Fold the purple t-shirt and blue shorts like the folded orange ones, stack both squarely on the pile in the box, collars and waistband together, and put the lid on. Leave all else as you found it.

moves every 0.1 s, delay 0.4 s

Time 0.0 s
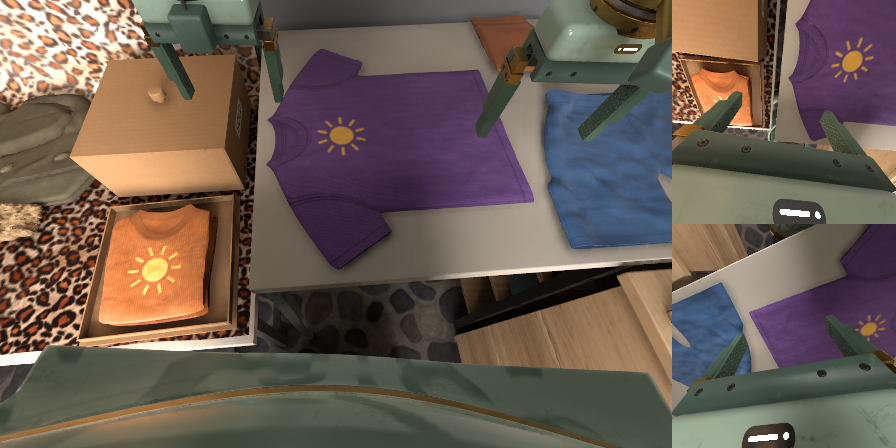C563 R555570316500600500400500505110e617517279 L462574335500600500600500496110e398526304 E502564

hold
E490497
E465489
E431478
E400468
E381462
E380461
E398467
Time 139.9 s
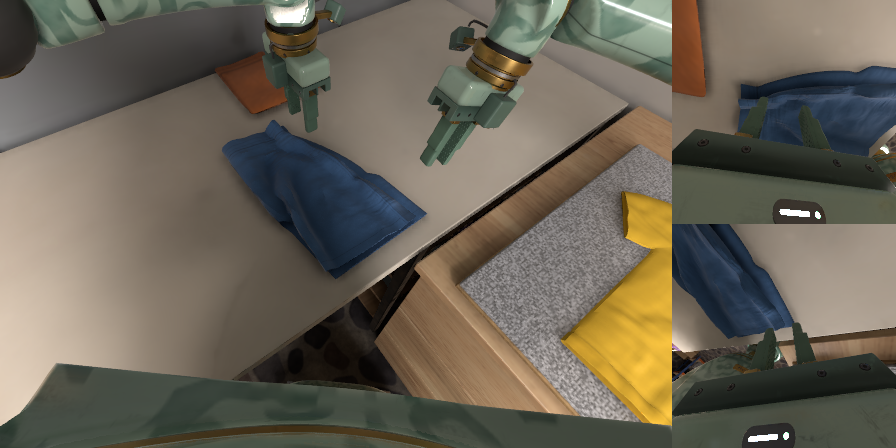C559 R535591331472594480586534539024e602542292 L481595357500600500558500418044e424531315 E505560

R497500503501507497503 L495500490500500500503
R496500504501509496500 L493500488
R495499505501509495505 L492499488
R495499505501510495500 L493499487
R494500505502511495500 L492500487
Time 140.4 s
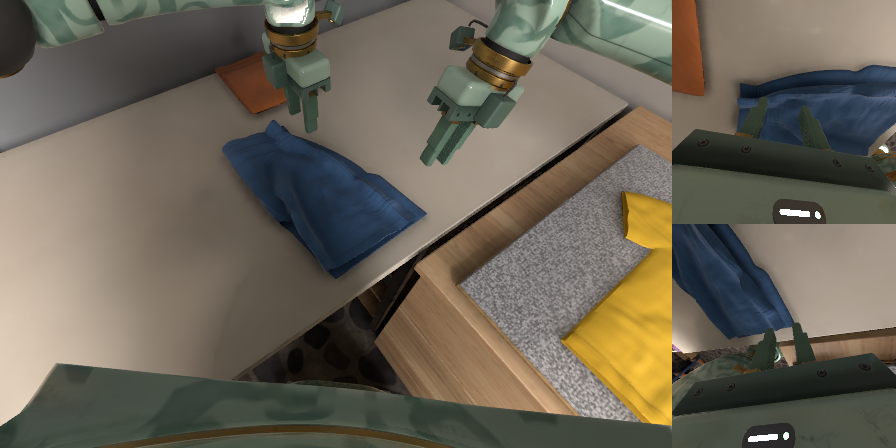C560 R534592331473594482588532536024e601542292 L480595356500600500558500418044e421531315 E505560

R493500505502511495500 L492500486
R493500505502512495505 L492499485500499500500
R492500504501513494500 L492499485500499500503
R492500504501513494503 L493500484
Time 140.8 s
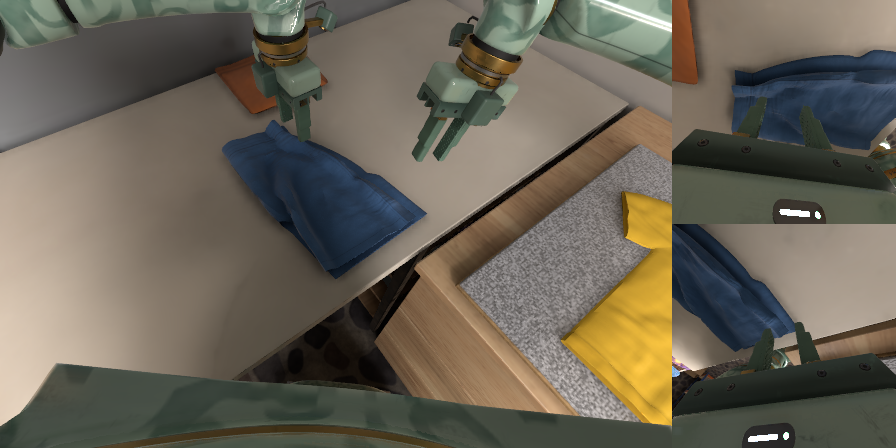C559 R532592334477596487594525523031e599541294 L478595351500600500558500418047e416530314 E505560

R491500505502513494500 L494500484
R490500505502514493503 L495499485
R489499504502514493500 L496499486
R489499503502514493503 L497500486499499500503
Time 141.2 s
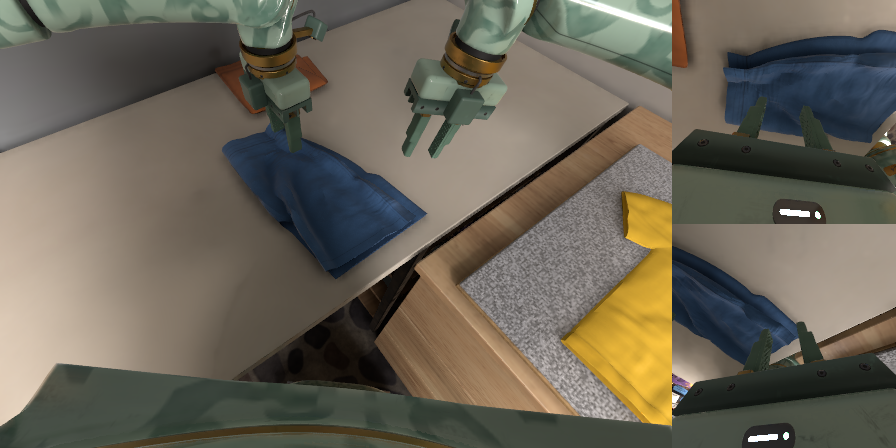C559 R529592336483598492598517506039e595540296 L474595345500600501558501419050e410529312 E505560

R490500503502514493500 L498500486
R489500503502515494503 L500500486
R488500503501515496500 L500501487
R487501502500514498500 L501501487
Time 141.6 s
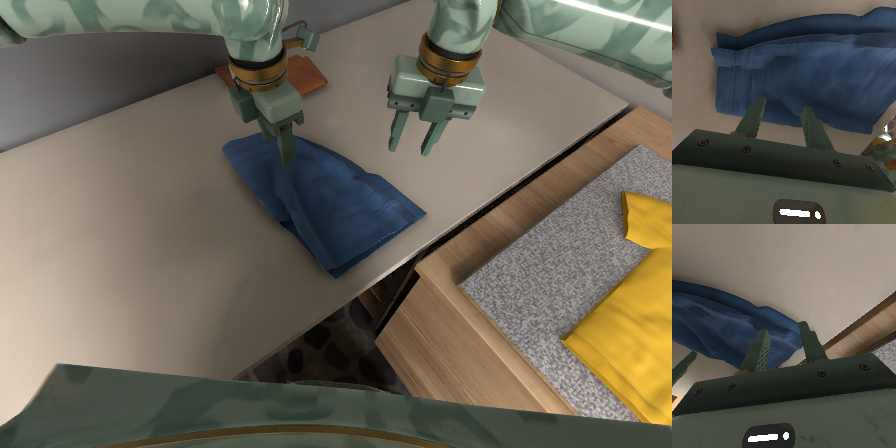C559 R525592338492600498599507486045e588538300 L472595338500600501558500419054e407528310 E505560

R485503501500514500500 L501502488500499500500
R485504501500514500505 L501503488500499500503
R484505500500514500500 L501504489
R484506499500513500500 L502504489
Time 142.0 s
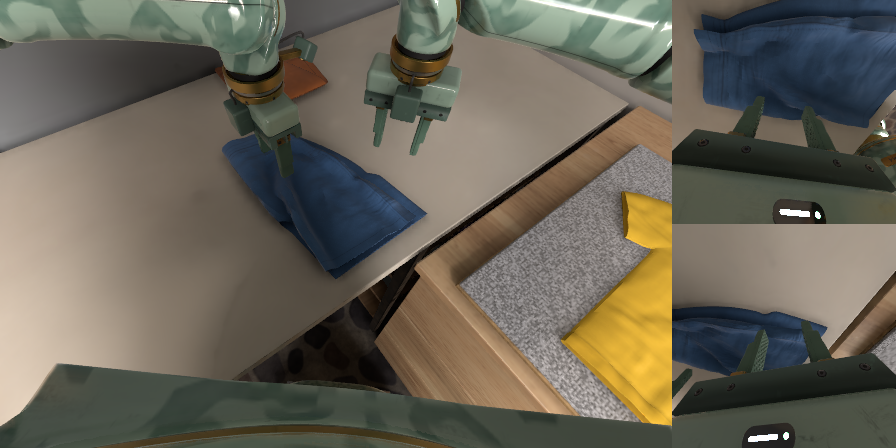C559 R520592340500600500594500465048e581538302 L472595333500600500559500419053e405528310 E505560

R484507499500513500500 L502504489
R484507499500512501504 L502504490
R484508499500511501500 L502505491
R485508499501511500500 L503505492500499500503
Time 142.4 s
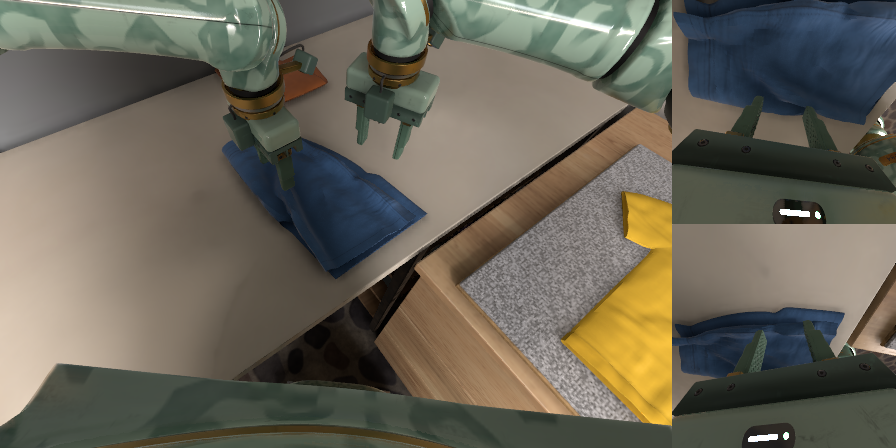C559 R513594340500600500584500446053e575540304 L473597328500600500560500420056e405528309 E505560

R485507498501510500500 L503504492
R487507498500510500503 L502504492
R487506498500509500500 L502504494
R489505498500507500500 L503503495
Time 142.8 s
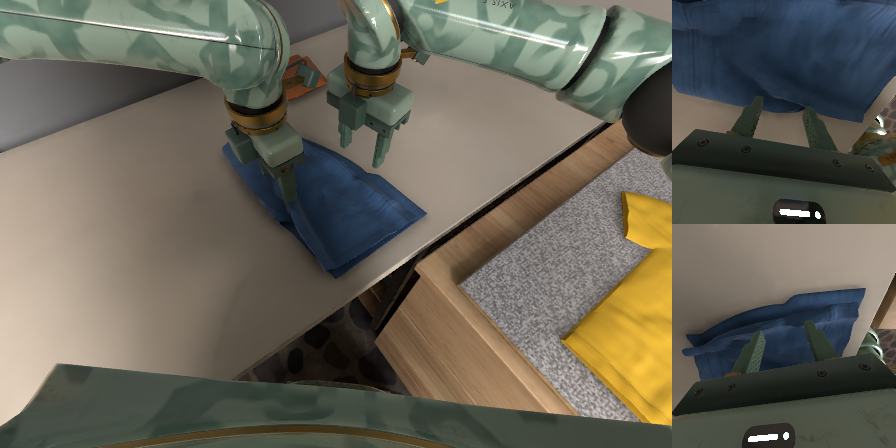C559 R506598340500600500573500432057e569544305 L474599324500600500560500420058e405529310 E505560

R493503499500504500500 L502501496
hold
hold
hold
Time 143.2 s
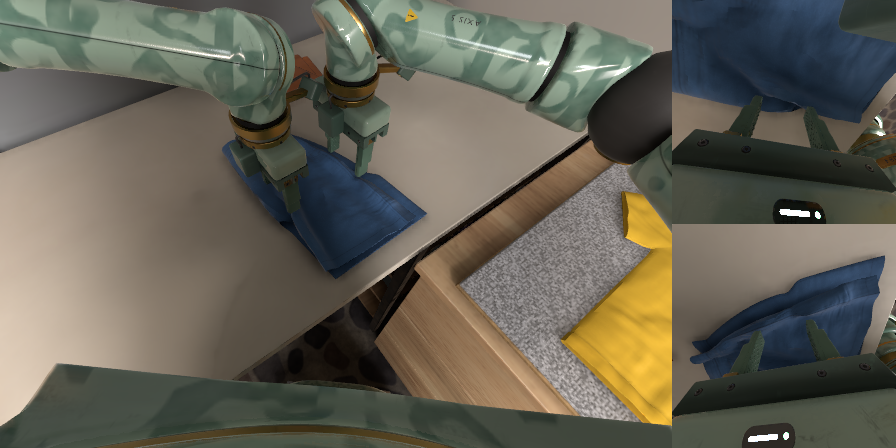C559 R501601339500600501563500422060e564546305 L475601321500600500560500420059e406529310 E505560

hold
hold
R501500500
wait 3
R500503499 L500504500
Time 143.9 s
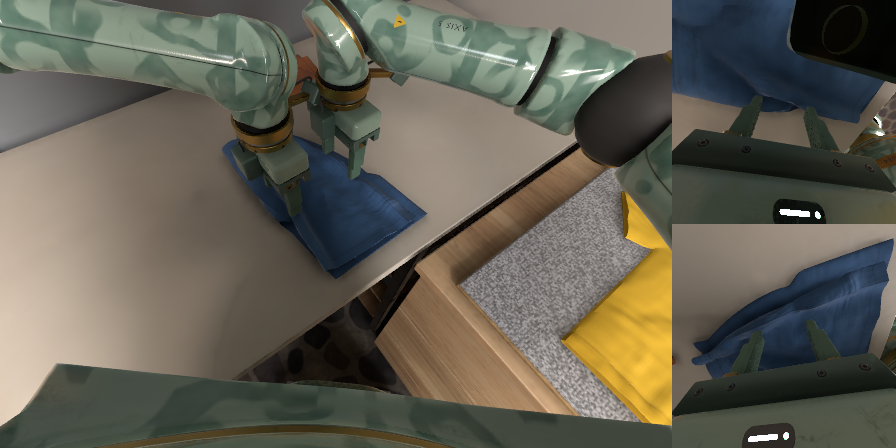C559 R500602339500600501561500421060e563547305 L475601321500600500560500420059e406529310 E505560

R500508499 L500509500
R501511500 L501512499
R501511500 L501512499500500501500
R501511500 L500511500
R501510500 L500510500
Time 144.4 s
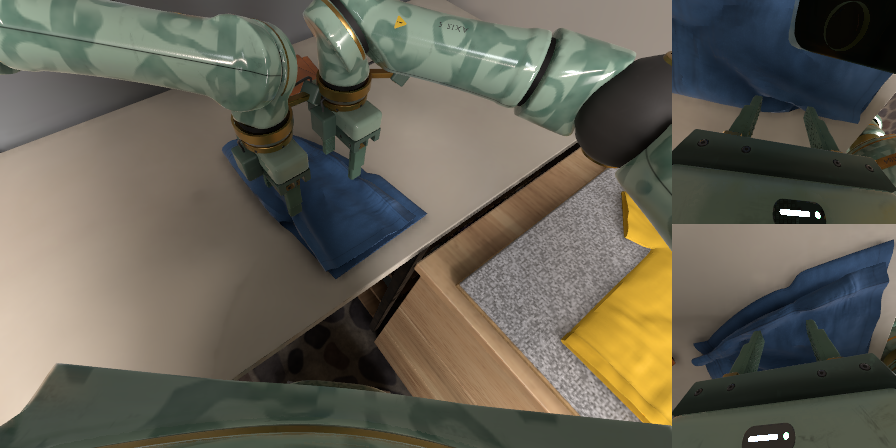C559 R500603339500600501561500421060e563548305 L475602321500600500560500420059e406531310 E505560

L500506500
R500501499
hold
hold
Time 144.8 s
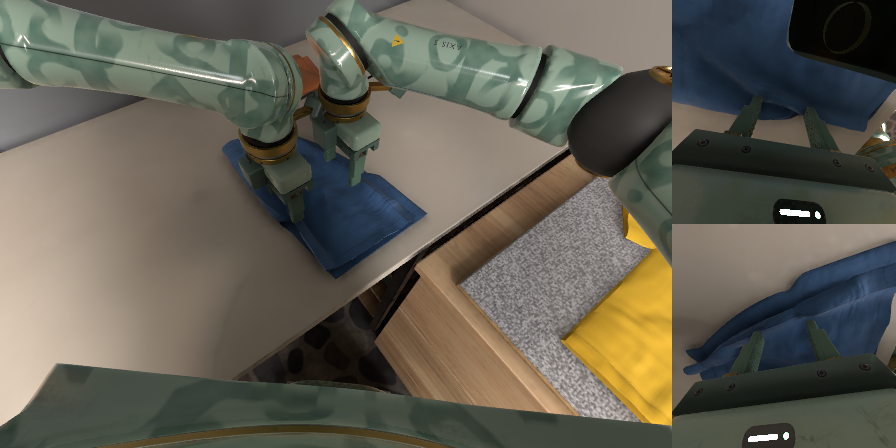C559 R500608340500600500561500421060e563551305 L475607321499600500560500420059e407534311 E505560

L500500499500499500500
R500501500 L500501499
R500503500 L500502499
R500504499 L500503500
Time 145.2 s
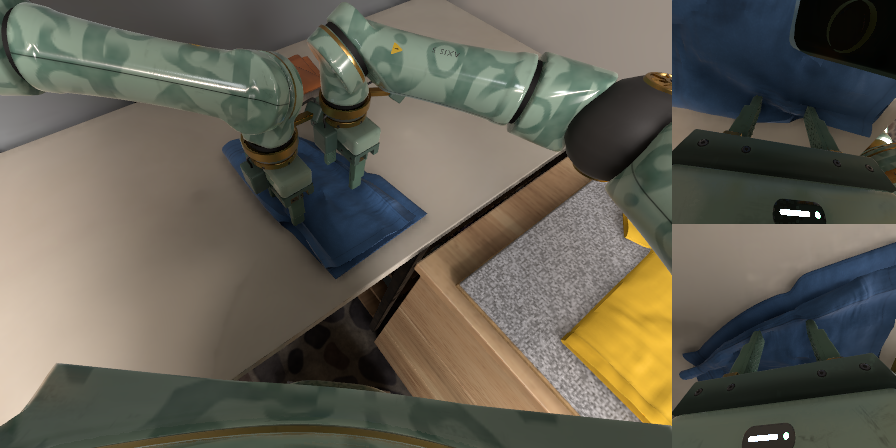C559 R500609339500600501561500421060e563551305 L475608321499600500560500420059e407534311 E505560

R499503499 L500503500
R500503500 L500503500
R500503500
R500503499 L500501499
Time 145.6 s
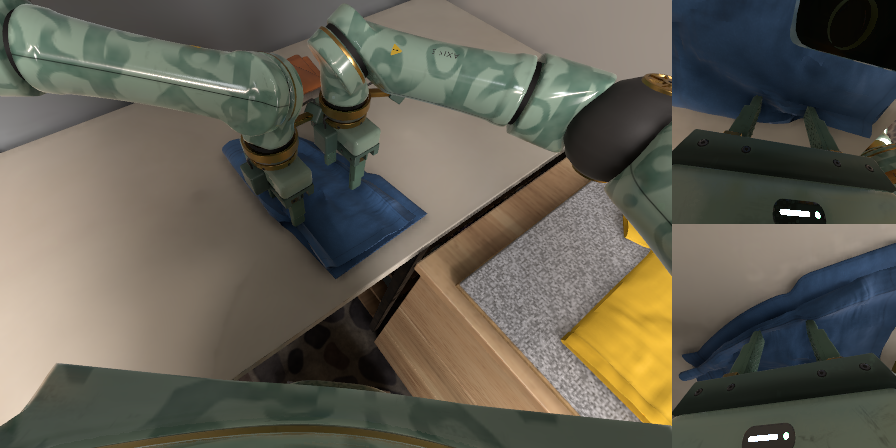C559 R500610340500600500561500421060e563552305 L475609321499600500561500421059e407535311 E505560

R500503499 L500502499
R500503500 L500503500
R500503500 L500503500
R500503499 L500503499
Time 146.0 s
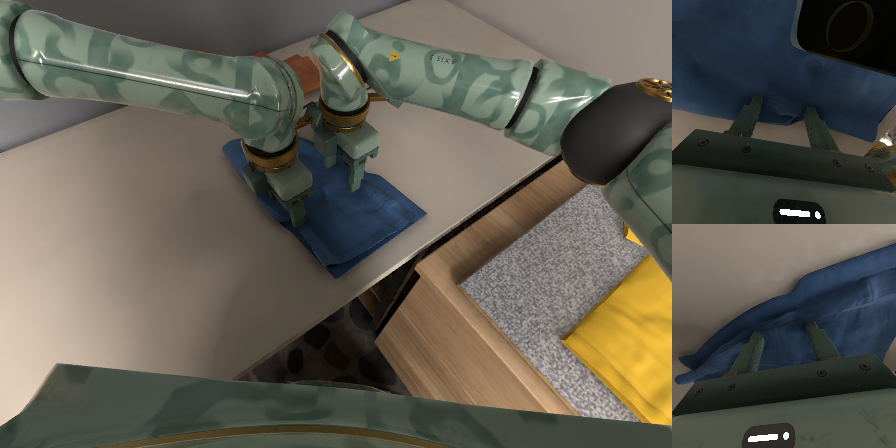C559 R500611339500600500561500421060e563552304 L475610321499600500561500421059e407535311 E505560

L500503500
R500503500499501501500 L500503500
R500503500499501501495 L500503499500500500495
R500503499500500500500
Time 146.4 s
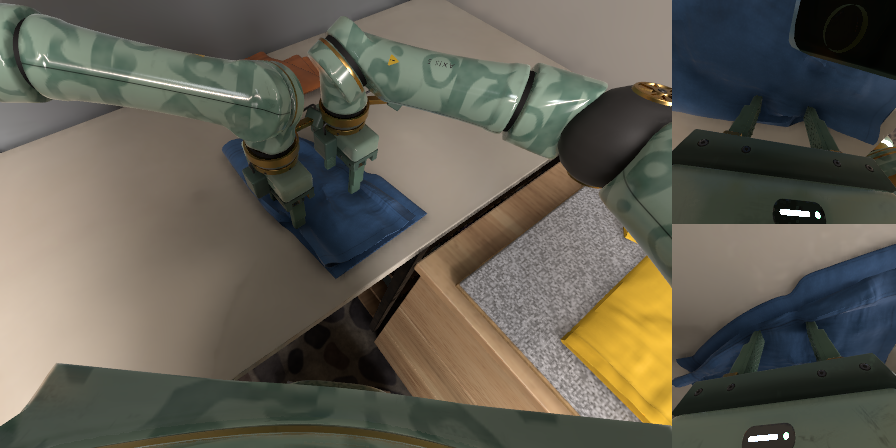C559 R500612340500600501561500421060e563553305 L475611321500600500561500421059e408536311 E505560

L499503500
R500504500
R500503500500500500493 L499503500500500500494
hold
